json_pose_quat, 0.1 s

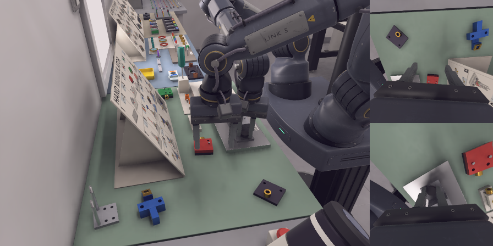R 326 104 819, 1 -1 -100, 91 -42 1, 23. L 458 243 907, 0 0 -100, 99 -12 0, 72. Base. Camera 587 753 1323, -10 -82 -56, -99 14 -4
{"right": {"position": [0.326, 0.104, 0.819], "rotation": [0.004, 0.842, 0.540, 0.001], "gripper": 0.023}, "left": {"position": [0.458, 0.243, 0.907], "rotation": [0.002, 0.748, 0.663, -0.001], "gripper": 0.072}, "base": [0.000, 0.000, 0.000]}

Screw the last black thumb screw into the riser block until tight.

{"right": {"position": [0.326, 0.105, 0.820], "rotation": [0.001, 0.942, 0.334, 0.005], "gripper": 0.000}, "left": {"position": [0.458, 0.244, 0.907]}}
